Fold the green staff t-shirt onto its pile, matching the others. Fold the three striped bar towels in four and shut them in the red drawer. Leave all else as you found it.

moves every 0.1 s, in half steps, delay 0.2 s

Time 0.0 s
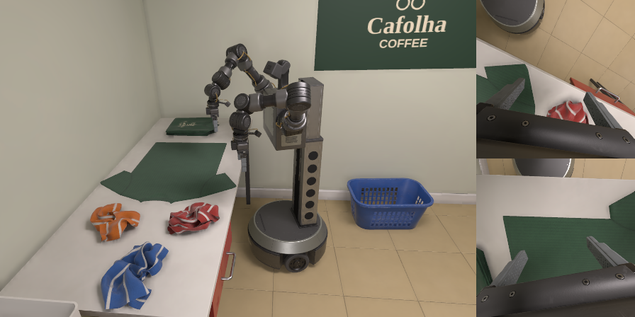C527 R460679702500600500514500401110e496584756 L498681588500600500514500401110e559599580

hold
R500498500 L500496500
R500490500e500490500 L500490500e500490500
R500480500e500480500 L500480500e500480500
R501468502e500468500 L501468502e499468498
R501460502e500460500 L501460502e500460500
R501450502e501454502 L501450502e501452502
R500444500e504450502 L500442500e501448504
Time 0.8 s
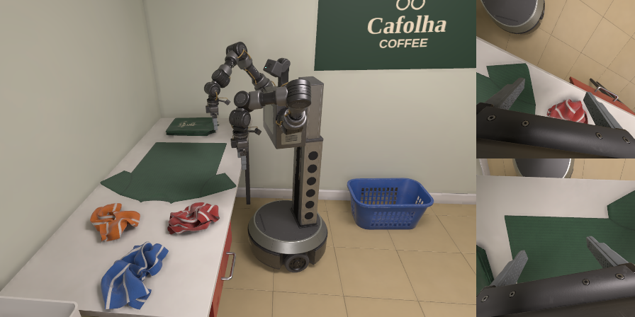C527 R460674702500600500514500401110e496578756 L498676588500600500514500401110e560593580

R500444500e504452502 L500444500e501450504
R500454500e502454499 L500454500e500454500
R500456500e500456500 L500456500e500456500
R500458500e500456500 L500458500e499456498
R500456500e500456500 L500456500e500456500
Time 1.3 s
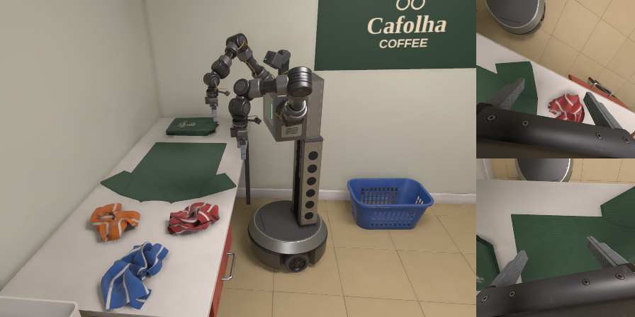C527 R460661702500600500514500401110e497566756 L498664588500600500514500401110e560581581

R501456502e500456500 L501458502e499456498
R501454502e500456500 L501454502e500456500
R500456500e500456500 L500456500e500456500
R498454501e500456500 L500454500e500454500
R498458501e500456500 L500458500e499456498
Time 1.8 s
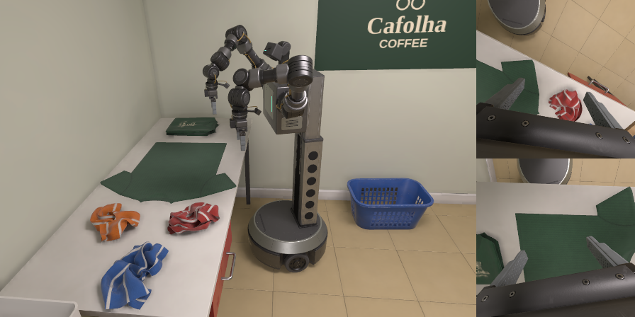C527 R460649702500600500514500401110e497555756 L498651588500600500514500401110e560570581

R500456500e500454500 L500454500e500456500
R501456502e500456500 L500454500e500456500
R500456500e500456500 L500456500e500456500
R500458500e500456500 L501458502e500456500
R500456500e500456500 L501456502e500456500
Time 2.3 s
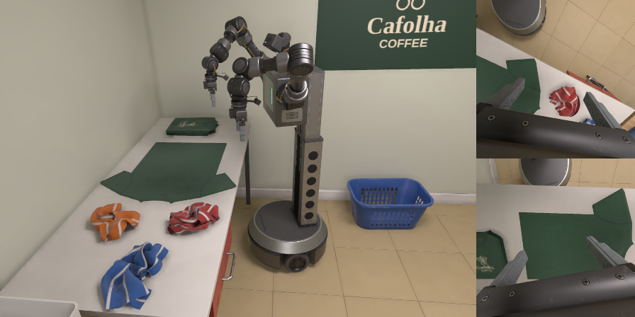C527 R460639702500600500514500401110e497544756 L498641588500600500514500401110e560559581

R501456502e498456501 L500456500e500456500
R501454502e500454500 L498454501e500454500
R500456500e500454500 L500454500e499454498
R500454500e500454500 L500454500e500454500
R500458500e497456500 L500458500e499458498
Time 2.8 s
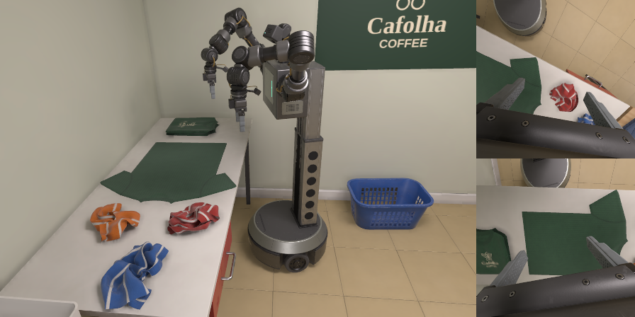C527 R460627702500600500514500401110e497533756 L498629588500600500514500401110e560548581

R500464500e496458498 L500464500e498460497
R500476500e494468499 L501476502e498470494
R500486500e497482500 L501486502e498482497
hold
hold
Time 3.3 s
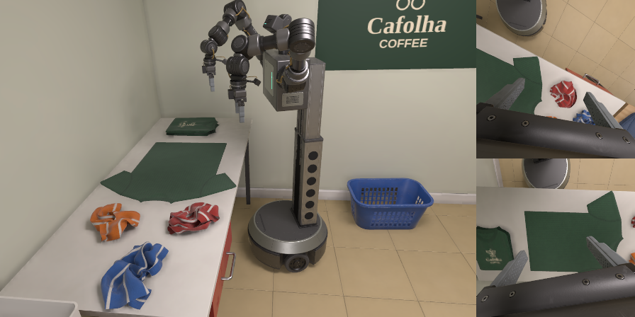C527 R460619702500600500514500401110e496524756 L498622588500600500514500401110e559539580

hold
B500500495
B500500482
R500500503 L498500501 B500500463
L495500503 B500500447
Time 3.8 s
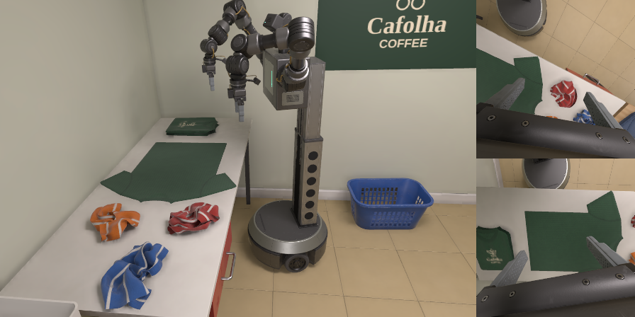C527 R460619704500600500512500401110e496524757 L496621589500600500512500401110e557539580

R496500508 L493498507 B500500439
B500500439
B500500446
B500500460
B500500479
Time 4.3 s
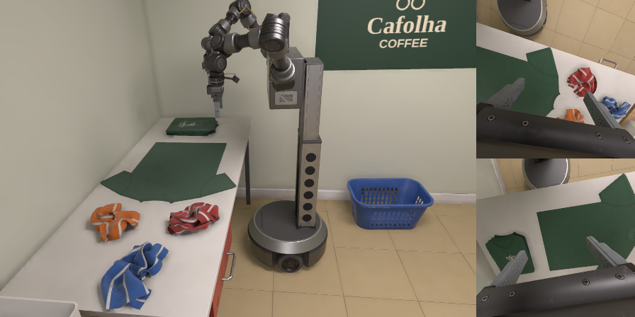C527 R459619728500600500492500400110e506524772 L471621608500600500492500400110e529539586

R503498493 L505500494
hold
L502500496
hold
hold
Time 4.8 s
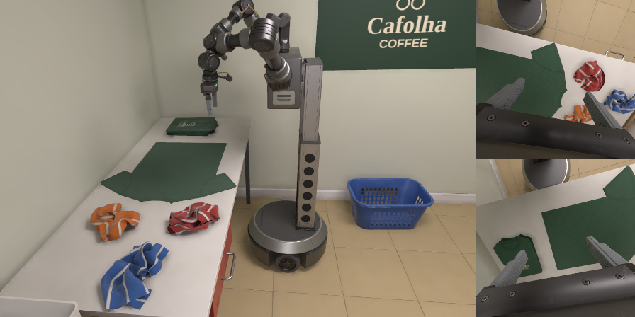C527 R459619731500600500488500401110e508524774 L467621611500600500489500401110e524539588

hold
hold
hold
hold
L502500499
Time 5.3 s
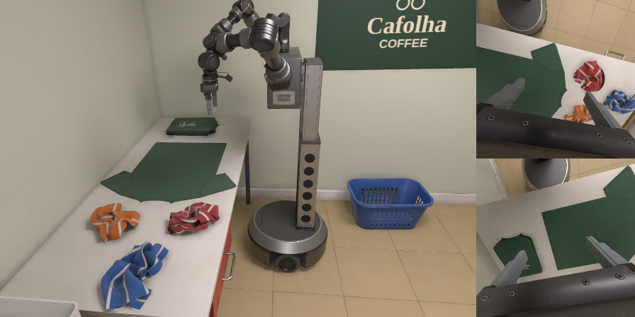C527 R459619731500600500488500401110e508524774 L467621611500600500489500401110e525539588

L502502496500502500500
L505504487501506502500
L510510476501508502500
L514516465501512504500e527516479
L519522457501516504500e534518476
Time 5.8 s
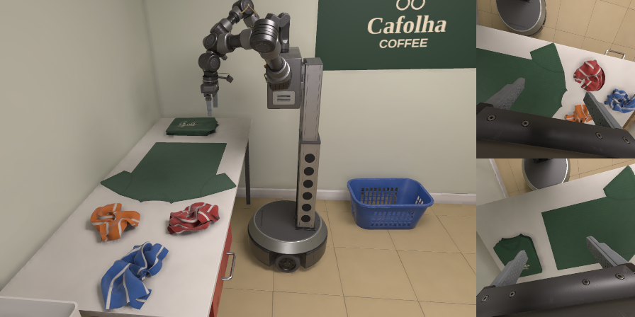C527 R459619732500600500488500401110e508524774 L468622609499600500486500401110e526541586

L524528454503522505500e538526471
L528536453503526505500e542536465
L531544454503530505500e542546463
L534554454503534505500e541554461
L535564460503540505500
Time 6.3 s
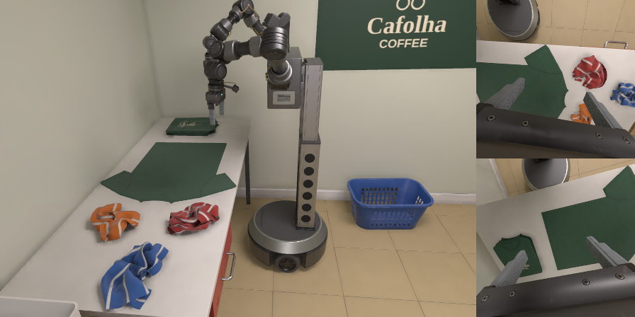C527 R459619732500600500488500401110e508524774 L474630597496600504466502406110e536549578

L537576469503546505500
L535584480503552505500e529576462
L529590492505558504500e521584463
L526594506506564505500e511590467
L521598519506570505500e502590472
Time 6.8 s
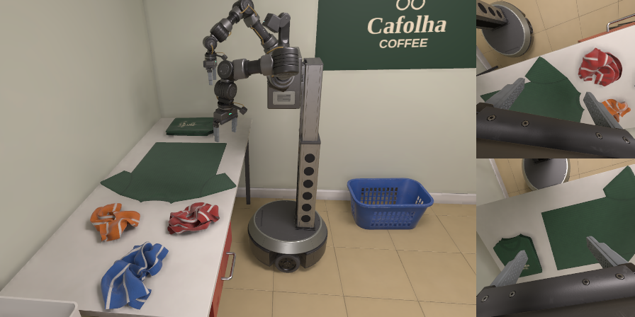C527 R459619731500600500488500401110e508524774 L483650590494599510431504428110e545567568

L516596533505576507500e493586476
L511594543504580509500e483588483
L507588554503584510500e472586488
L502582558503588510500e460578492
L499574560500590510500e446570499
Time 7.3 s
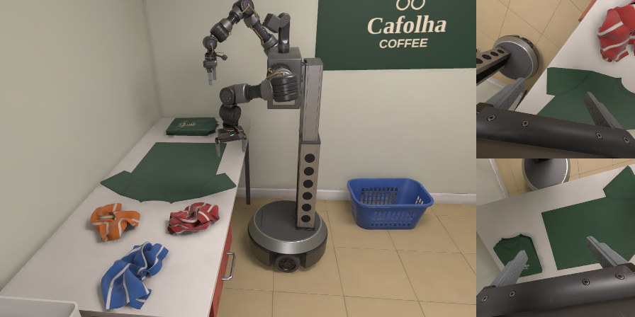C527 R459619731500600500488500401110e508524774 L486674599497598518401500486110e542589563

L493564559499590513500e443556506
L495556558496590512500e443550509
L493546552496590512500e441542510
Re497498500 L491538546494588512500e437528515
L487528536494582512500e436514516
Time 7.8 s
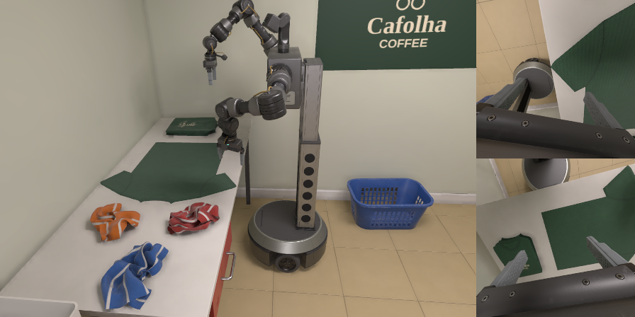C527 R459619731500600500488500401110e508524774 L485690613502598517421491560110e528603564

L485522530491584511500e437506518
L487516524488580511500e440498519
L490514517489568508500e448496517
L490508510490558507500e459492515
L491504504492550506500e467496516
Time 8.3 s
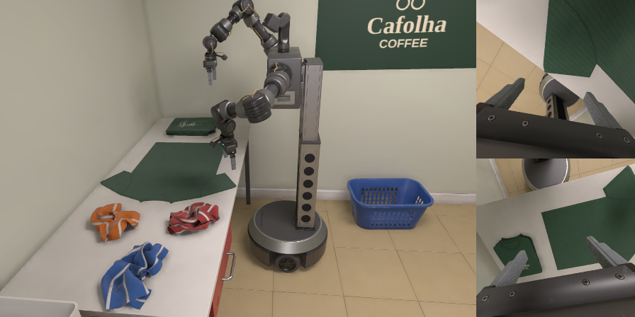C527 R459619731500600500488500401110e508524774 L482695620502600508476493597110e513605569

L491502501491542504500e471492511
L493502500492532503500e477492509
L493500500494522502500
L497500500497512502500
L500500500
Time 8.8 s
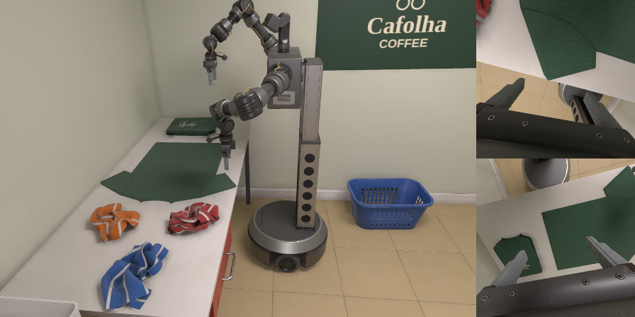C527 R459619731500600500488500401110e508524774 L480696620500600501510499600110e506603571

L502500499500502500500
hold
hold
hold
hold
R500504500500504500500
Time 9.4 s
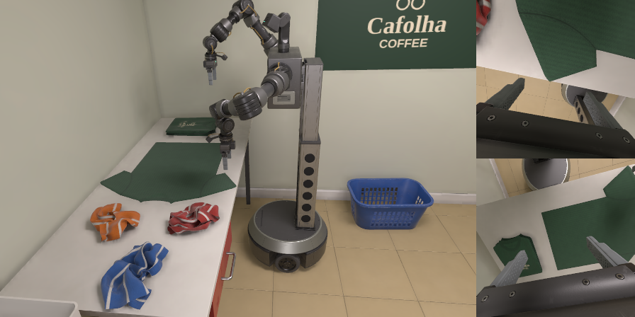C527 R459619731500600500488500401110e507524774 L479696620500600500512500599110e506604572

R498508501500510500500
R496516501499518498500
R494524502497526500500
R494532502497534500500
R494538502497542500500
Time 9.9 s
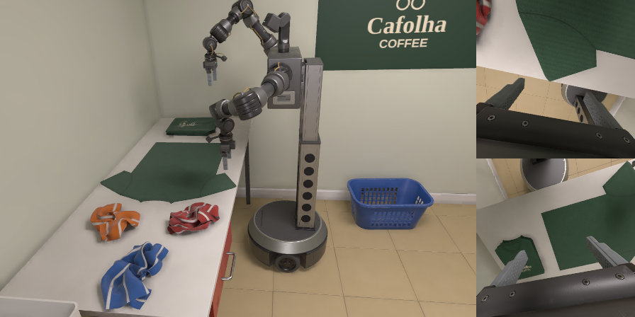C527 R459621731501600500480500402110e505526775 L480696620500600500512500599110e506604572

R492542503497550500500
R492548503497558500500
R492556503498564497500
R493562505498568497500
R495566506498574497500e452554522
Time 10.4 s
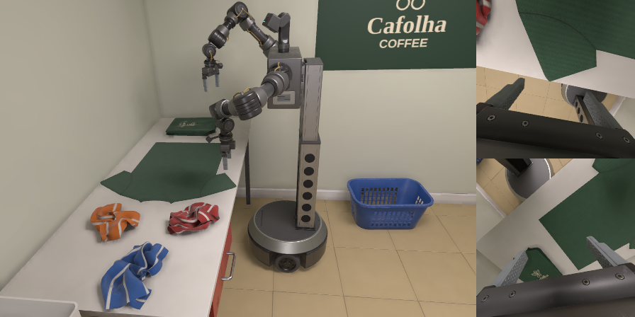C527 R457632732500600497441498419110e496533779 L480696620500600500512500599110e506604572

R497568507499578498500e451558525
R500570510500582497500e451562525
R503574510499584496500
R504576512499586496500
R506576513500588497500e459572525
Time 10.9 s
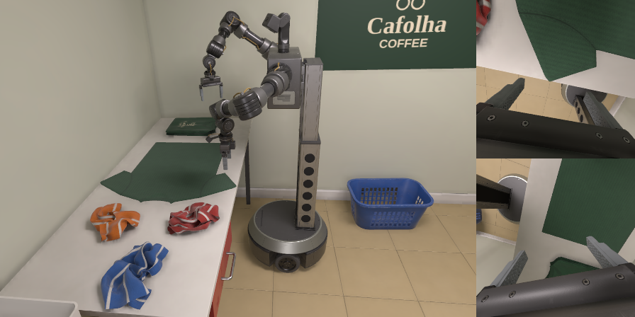C527 R456651734501600495402500480110e484548784 L479696620500600500512500599110e506604572

R510576515502588496500e460576523
R513574515502588496500e464578526
R513572515503586498500e469576522
R518568514503582498500e474574519
R520566515503580498500e477576519
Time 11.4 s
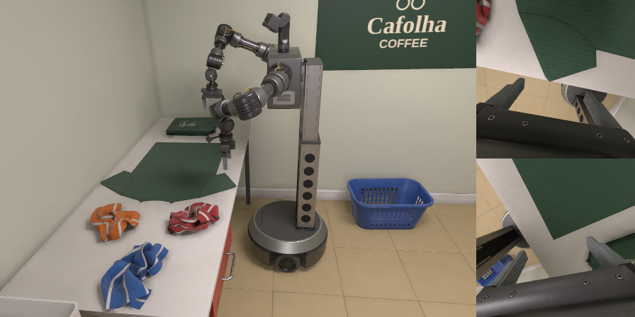C527 R458668737501600496412503546110e475567790 L479696620500600500512500599110e506604572

R519562516503576498500e481572518
R519558516502572499500e486570518
R520552515503566500500e489566515
R519548513503560500500e492562516
R518542512503554500500e494554509
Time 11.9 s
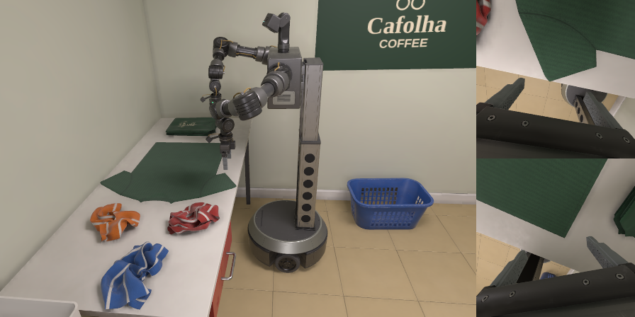C527 R463684741501600497459503591110e470585795 L479696620500600500512500599110e506604572

R518538512502548499500e497548510
R517530510502540499500e499542508
R513526508502532499500e499534508
R509520506501526502500e499526506
R506512505501518502500e501520504
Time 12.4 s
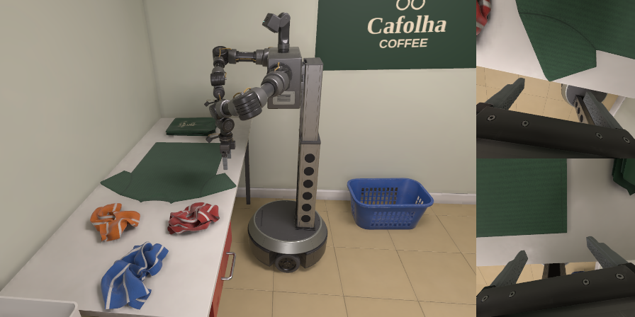C527 R467693743501600499501501600110e469596798 L479696620500600500512500599110e506604572

R504506502500510500500e499510506
R501502502
hold
hold
hold
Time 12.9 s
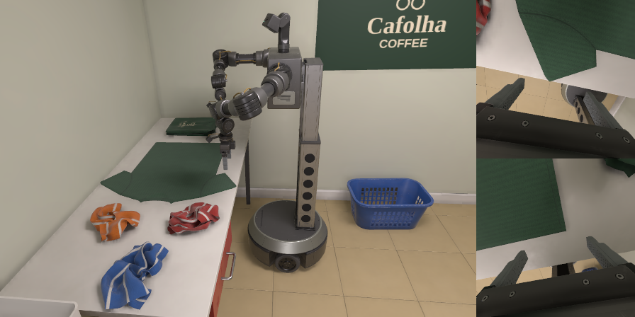C527 R468696744500600500512500599110e469599798 L479696620500600500512500599110e506604572

R502512499501500502494 L500510500500500500494
R502524499501500502482 L503522500500500500482
R502540499 L504538499
R500548500500500500477 L505550497500498500486
R500558500 L506558498
R502564499500500500486 L506562498498500501487e487520506
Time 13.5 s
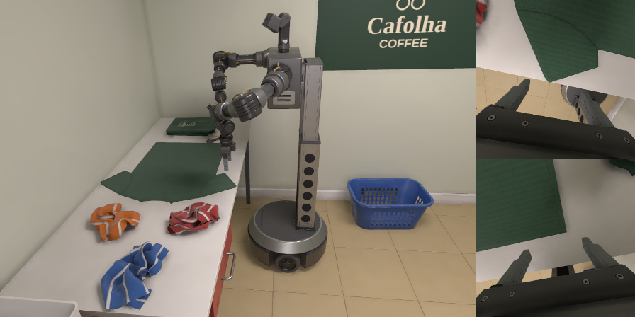C527 R468703744500600500512500599079e469604797 L480703620500600500512500599078e505606572

R502564499 L506562498e487522509
R502562499500500500490 L506562498500500500489e489524508
R502556499 L506558498e493524505
R502552499500500500495 L506550498501500502496e496522505
R500538500 L506538498
